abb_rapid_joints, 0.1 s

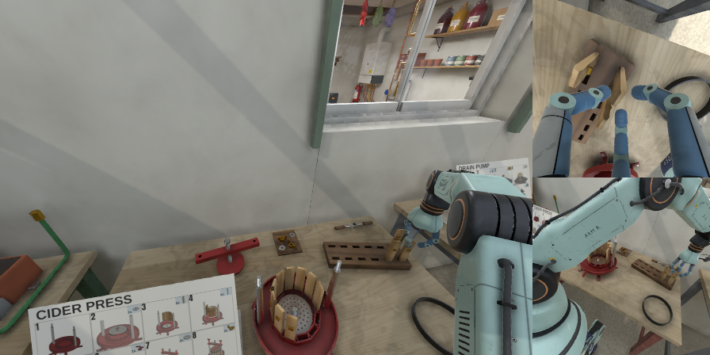R joints 44 40 65 7 68 146, 434 -428 143, 0 -1 -100, -98 21 0, 32, tips 0 -24 146, 20 12 146, -21 12 147. Torso joints 199. Base. Camera 66 193 693, 85 -16 -50, -18 -98 0
MoveAbsJ [44.0,39.6,65.0,7.4,67.6,145.8], vmax, fine, tool0;
g_MoveTo 31.9;
Set_thumb [0.0,-24.0,146.4];
Set_index [20.4,11.8,146.4];
Set_middle [-21.1,12.0,146.5];
Set_torso [199.0];
Set_base [0.0,0.0,0.0];

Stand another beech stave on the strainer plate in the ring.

MoveAbsJ [43.9,40.2,65.9,7.8,66.2,145.9], vmax, fine, tool0;
g_MoveTo 23.3;
Set_thumb [0.0,-19.0,146.4];
Set_index [16.4,9.8,146.4];
Set_middle [-17.1,10.0,146.5];
Set_base [-0.1,0.2,0.0];
